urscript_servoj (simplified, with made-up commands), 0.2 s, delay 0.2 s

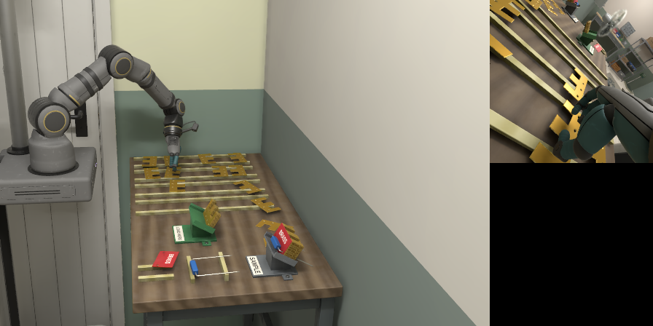R joints -24 49 12 87 144 -76 -28, 439 151 873, 0 1 -100, -15 -99 -1, 18, tips 14 18 91, 14 60 92, 5 37 62. Torso joints 591. Base. Camera 321 -1751 1626, 17 92 -36, 98 -17 3
servoj([-0.4239, 0.8582, 0.2156, 1.5212, 2.5179, -1.3232, -0.4849])
rq_move(198)
set_thumb([0.014, 0.018, 0.091])
set_index([0.014, 0.060, 0.092])
set_middle([0.005, 0.037, 0.062])
set_torso([0.591])
set_base([0.000, 0.000, 0.0000])

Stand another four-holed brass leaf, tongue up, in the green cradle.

servoj([-0.4227, 0.8806, 0.2260, 1.4848, 2.5319, -1.3465, -0.5051])
set_thumb([0.013, 0.018, 0.091])
set_index([0.014, 0.061, 0.092])
